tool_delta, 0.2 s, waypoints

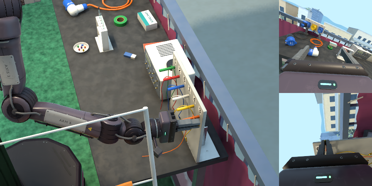R 160 1110 842, 98 5 17, -5 100 -1, 5. L -506 1189 1661, 94 7 32, 33 -29 -90, 110. Base. Camera 2186, -1 75 66, 100 2 0

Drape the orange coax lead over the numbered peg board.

R501533501500501501495 L500500500 B500500500
